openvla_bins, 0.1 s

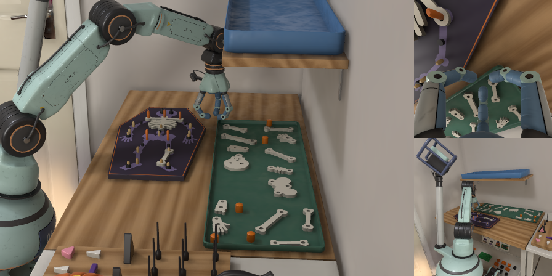R 23 -63 1998, 0 93 37, 95 -11 28, 25, tips 0 -21 133, 18 10 132, -18 11 132. Base. Camera 745, 1 -92 -38

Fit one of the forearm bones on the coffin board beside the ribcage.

135 130 127 127 107 120 46 128 128 128 128 128 128 128 128 128 128 128 128
